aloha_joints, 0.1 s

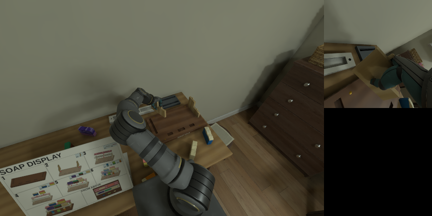R joints -38 62 -53 84 6 43 70, 566 -91 81, -8 -10 -99, 36 -93 6, 7, tips 13 28 104, 20 47 105, 5 48 105. Torso joints 584. Base. Camera 12 127 735, 61 -28 -74, -41 -91 0
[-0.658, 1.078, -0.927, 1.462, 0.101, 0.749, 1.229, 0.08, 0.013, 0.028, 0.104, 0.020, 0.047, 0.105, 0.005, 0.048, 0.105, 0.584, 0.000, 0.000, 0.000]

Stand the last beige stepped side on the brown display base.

[-0.815, 1.124, -0.976, 1.529, 0.139, 0.877, 1.471, 0.00, 0.015, 0.048, 0.097, 0.018, 0.037, 0.101, 0.004, 0.038, 0.100, 0.584, 0.000, 0.000, 0.000]
